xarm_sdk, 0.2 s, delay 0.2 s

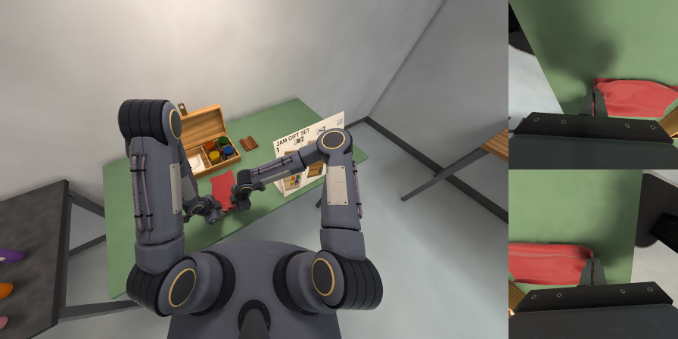R 357 77 36, -3 22 -98, -91 -40 -6, 2. L 325 151 37, 19 -29 -94, 92 40 6, 3. Base. Head 0 55. Camera 45 0 788, 57 0 -82, 0 -100 0
right.set_servo_cartesian([356.8, 76.8, 35.7, -176.6, 12.2, -65.5])
right.set_gripper_position(18)
left.set_servo_cartesian([325.4, 150.8, 36.7, 176.4, 19.7, 112.1])
left.set_gripper_position(20)
base.move(0.0, 0.0, 0.0)
head.move(-0.1, 55.1)

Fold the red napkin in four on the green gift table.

right.set_servo_cartesian([376.6, 82.9, 63.1, -176.6, 12.1, -65.5])
right.set_gripper_position(0)
left.set_servo_cartesian([343.5, 155.0, 63.2, 176.7, 20.2, 112.2])
left.set_gripper_position(33)
